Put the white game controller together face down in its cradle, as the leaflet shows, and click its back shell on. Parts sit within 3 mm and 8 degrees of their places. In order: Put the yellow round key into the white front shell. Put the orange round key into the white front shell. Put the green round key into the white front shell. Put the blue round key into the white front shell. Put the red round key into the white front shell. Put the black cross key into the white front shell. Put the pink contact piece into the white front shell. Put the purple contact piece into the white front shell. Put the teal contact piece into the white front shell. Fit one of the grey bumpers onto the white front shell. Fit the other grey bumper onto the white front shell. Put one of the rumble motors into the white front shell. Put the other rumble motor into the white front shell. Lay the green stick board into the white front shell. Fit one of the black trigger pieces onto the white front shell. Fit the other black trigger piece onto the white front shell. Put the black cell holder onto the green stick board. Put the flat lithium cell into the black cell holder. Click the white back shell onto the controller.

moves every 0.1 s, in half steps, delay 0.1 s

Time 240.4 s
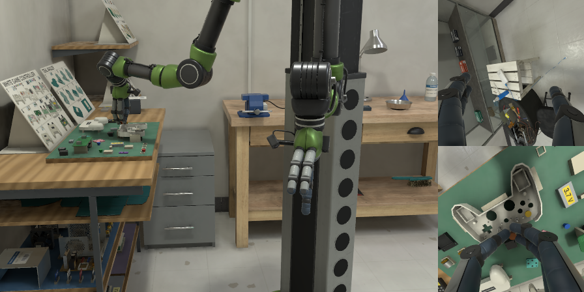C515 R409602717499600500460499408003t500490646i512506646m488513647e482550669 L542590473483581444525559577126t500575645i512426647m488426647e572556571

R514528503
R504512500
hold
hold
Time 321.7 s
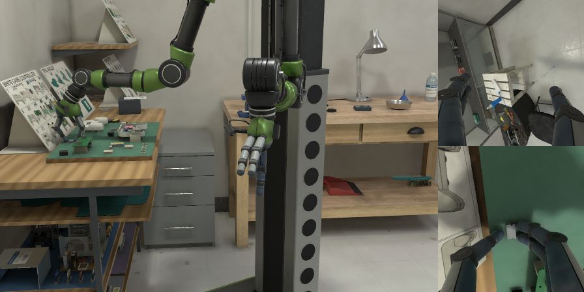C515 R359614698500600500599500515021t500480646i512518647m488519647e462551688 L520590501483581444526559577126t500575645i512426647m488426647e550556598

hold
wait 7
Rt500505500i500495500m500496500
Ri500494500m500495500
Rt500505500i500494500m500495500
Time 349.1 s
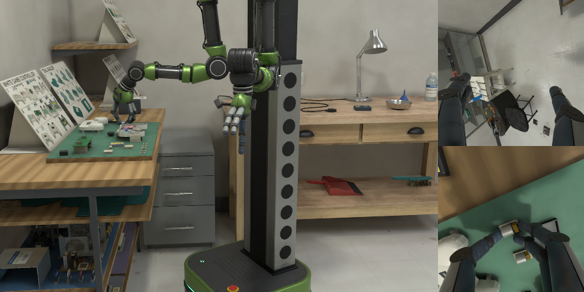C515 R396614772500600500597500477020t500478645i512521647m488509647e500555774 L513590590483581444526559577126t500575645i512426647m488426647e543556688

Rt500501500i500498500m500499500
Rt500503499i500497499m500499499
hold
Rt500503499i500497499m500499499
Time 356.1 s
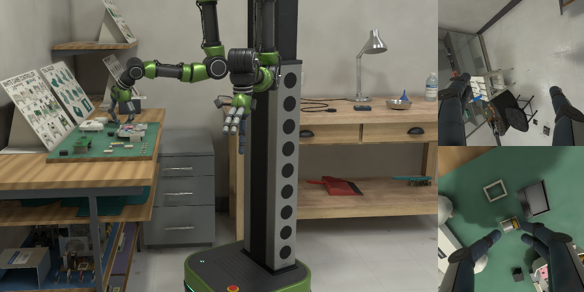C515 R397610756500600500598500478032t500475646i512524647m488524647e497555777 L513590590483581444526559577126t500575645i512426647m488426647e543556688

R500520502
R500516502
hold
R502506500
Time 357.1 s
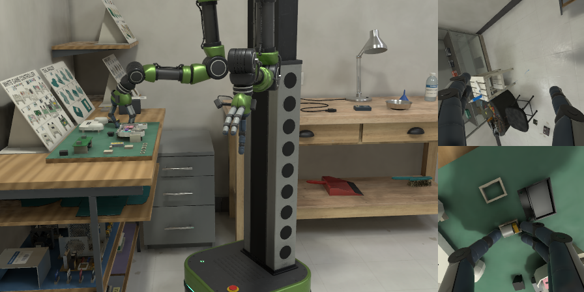C515 R397614756500600500598500478032t500475646i512524647m488524647e497555776 L513590590483581444526559577126t500575645i512426647m488426647e543556688

Rt500505500i500495500m500495500
Rt500500499i500500499m500495500
Rt500499500m500495500
Rm500495500
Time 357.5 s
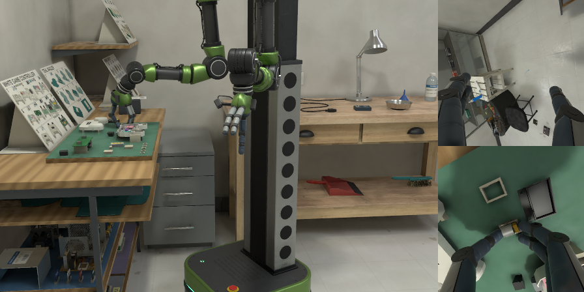C515 R397614756500600500598500478024t500478646i512521647m488518647e497555776 L513590590483581444526559577126t500575645i512426647m488426647e543556688

Rm500495500
Ri500501501m500495500
Rm500495500
Rm500495500
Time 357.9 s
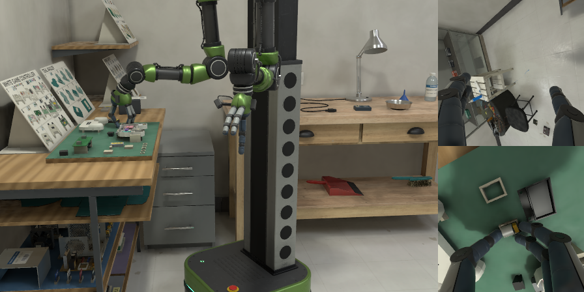C515 R397614756500600500598500478023t500477646i512522646m488512647e497555776 L513590590483581444526559577126t500575645i512426647m488426647e543556688

Rm500495500
Rm500495500
Rt500504499i500497499m500499499
Rm500500499
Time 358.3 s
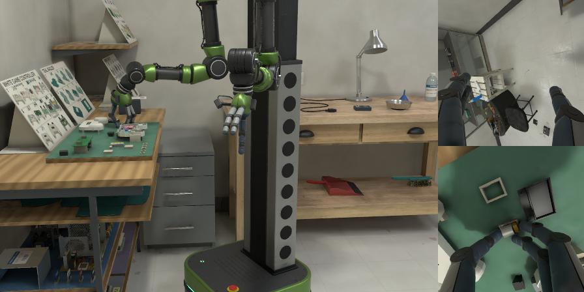C515 R397614756500600500598500478020t500477646i512523647m488507647e497555776 L513590590483581444526559577126t500575645i512426647m488426647e543556688

Rt500505499i500496499m500500499
R502498502
hold
R502498502m500499500
R502498502
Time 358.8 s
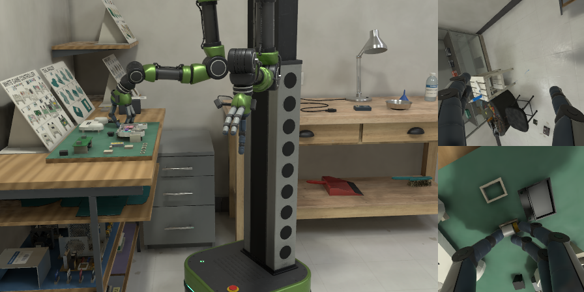C515 R397614756500600500598500478016t500480645i512520646m488506646e497555776 L513590590483581444526559577126t500575645i512426647m488426647e543556688

hold
R502488500i500497500
R502472500
R507448490
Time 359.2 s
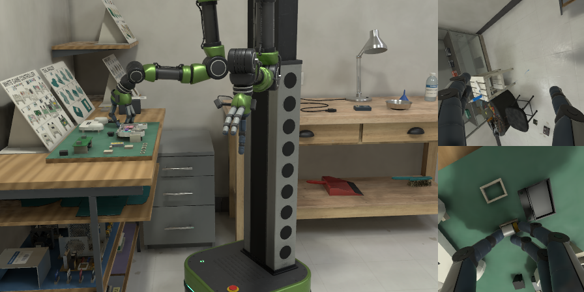C515 R397613756500600500598500478015t500481645i512520646m488505646e497555776 L513590590483581444526559577126t500575645i512426647m488426647e543556688

R513424475t500502499i500497499m500499500
R529414441
R545422406500502498500
R560444377
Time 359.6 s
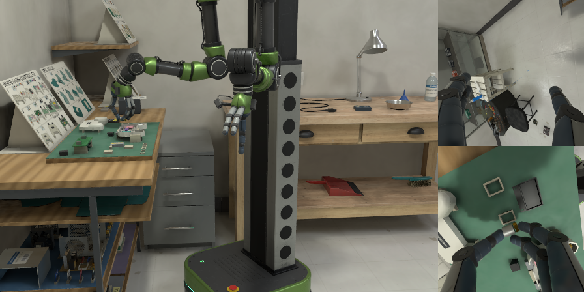C515 R399603752499600500598501478014t500481645i512520647m488505646e497555777 L513590590483581444526559577126t500575645i512426647m488426647e543556688

R567468359t500502500
R572486352
R572496348
R572506352
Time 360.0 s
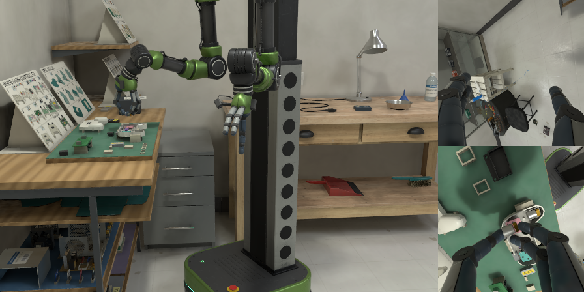C515 R409596730500600500597500477014t500481645i512520647m488504646e493556779 L513590590483581444526559577126t500575645i512426647m488426647e543556688

R569516357
R558528385
R540538422
R522536461
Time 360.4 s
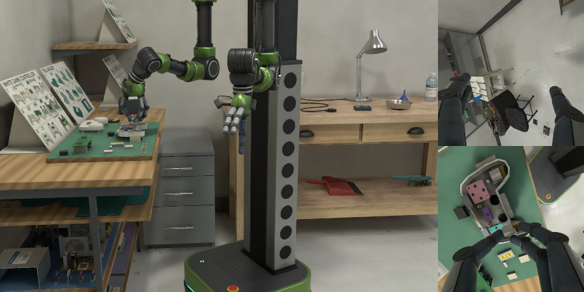C515 R420598707500600500597500477014t500481645i512520647m488504646e485556773 L513590590483581444526559577126t500575645i512426647m488426647e543556688

R509524484498502500500
hold
hold
hold
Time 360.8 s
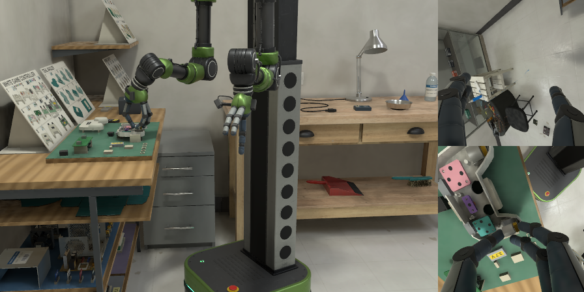C515 R423603702500600500597500476014t500481645i512520647m488504646e484556771 L513590590483581444526559577126t500575645i512426647m488426647e543556688

hold
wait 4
R500504502
R498508502
R498510502
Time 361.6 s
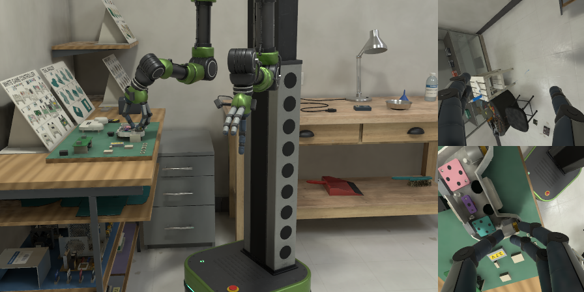C515 R423603702500600500597500476014t500481645i512520647m488504646e484556771 L513590590483581444526559577126t500575645i512426647m488426647e543556688

R500508502
R502506502
R502504502
hold
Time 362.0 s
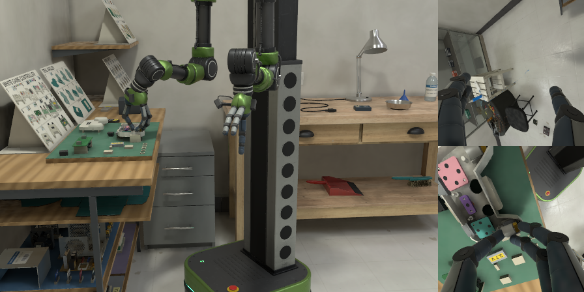C515 R423605702500600500597500476014t500481645i512520647m488504646e484556771 L513590590483581444526559577126t500575645i512426647m488426647e543556688

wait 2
R500500502
Ri500496499
Rt500501500i500498500
R502500502t500499500i500501500
Rt500498500i500502500m500502500
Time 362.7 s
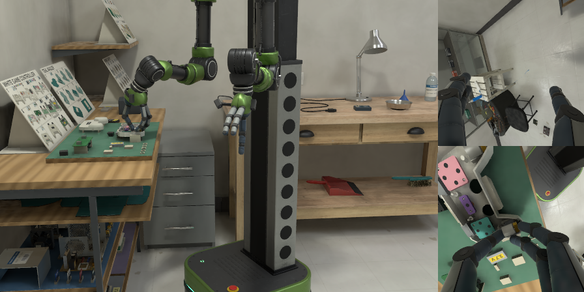C515 R422605702500600500597500476014t500481645i512520647m488504646e484556771 L513590590483581444526559577126t500575645i512426647m488426647e543556688

Rt500497500i500503500m500504500
Rt500496500i500505500m500505500
Rt500496500i500507501m500512501
Rt500499500i500507500m500514501
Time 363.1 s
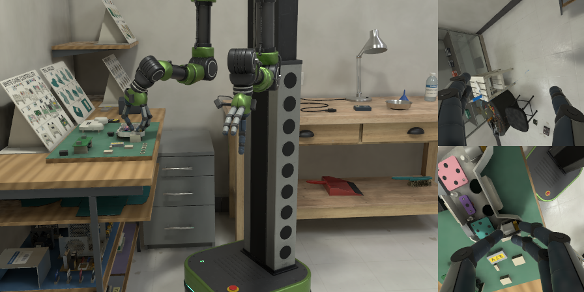C515 R422605702500600500597500476020t500478646i512522646m488507646e484556771 L513590590483581444526559577126t500575645i512426647m488426647e543556688

Rm500512501
Ri500501500
Ri500496500m500504500
R502494502i500495500
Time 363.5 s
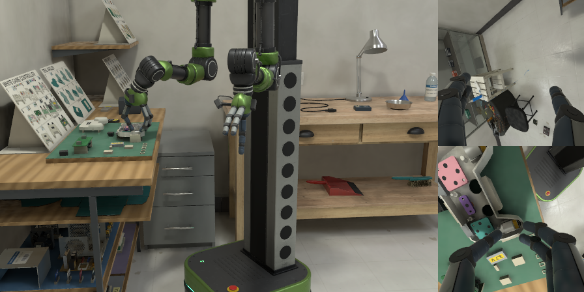C515 R423605702500600500597500476031t500477645i512528646m488521647e484556771 L513590590483581444526559577126t500575645i512426647m488426647e543556688

R502488502
R502486502
hold
hold
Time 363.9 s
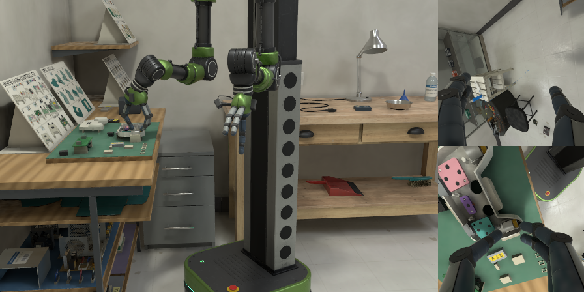C515 R423604702500600500597500476029t500477645i512523646m488523647e484556771 L513590590483581444526559577126t500575645i512426647m488426647e543556688

hold
R496488500494512504500t500498500i500501500m500502500
R492478496486526509500t500489500i500510500m500510500
R484470491469548520500t500481500i500518500m500518500
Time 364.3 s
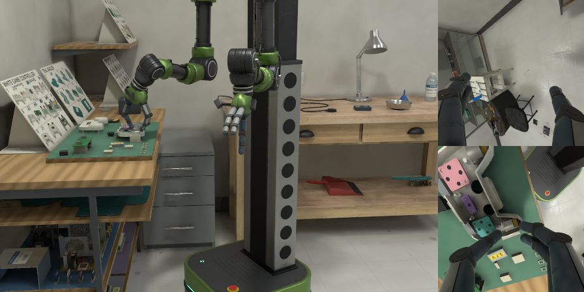C515 R422603702500600499597500475030t500476645i512523646m488523647e484556771 L513590590483581444526559577126t500575645i512426647m488426647e543556688

R477468485457566528500t500476500i500524500m500524500
R469470480445582527500t500474500i500527500m500527500
R463474476439594519500t500478500i500523500m500523500
R461478476435598509500
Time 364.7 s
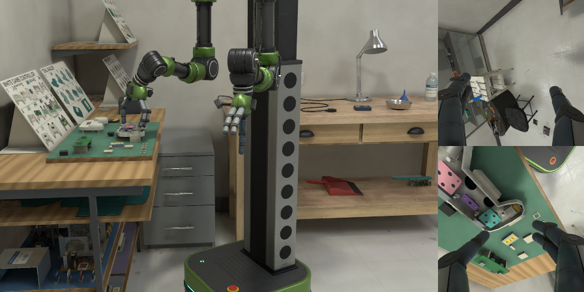C515 R419598699484597480583503444080t500451646i512548647m488548647e485556774 L513590590483581444526559577126t500575645i512426647m488426647e543556688

R461482476434600499500
R461486476435600489500
R463490476435600479500
R463492478435598471500
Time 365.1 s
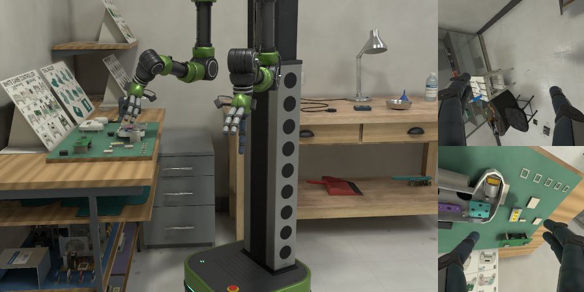C515 R412595694465585461541476412107t500437646i512562647m488562647e484556772 L513590590483581444526559577126t500575645i512426647m488426647e543556688

R465492476436596465500
R465496478438596457500
R465496476440594451500
R465498478443594445500
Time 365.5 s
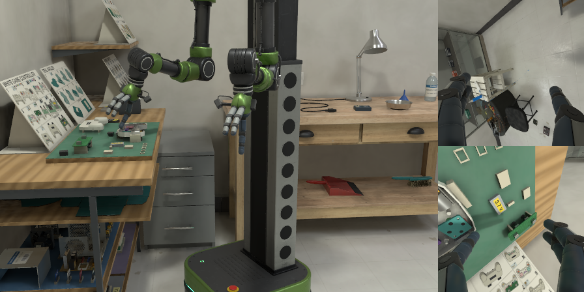C515 R405594689455576453483442421107t500437646i512562647m488562647e481556767 L513590590483581444526559577126t500575645i512426647m488426647e543556688

R465498476445592443500
R465498476449592441500
R465500476455592438500
R463500476461594436500
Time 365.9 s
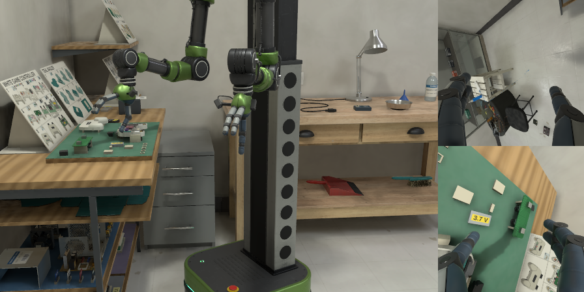C515 R399594685454576454431437465107t500437646i512562647m488562647e475555763 L513590590483581444526559577126t500575645i512426647m488426647e543556688

R463502476465596434500
R463504474475598433500
R463506474484598431500
R461508472492600431500
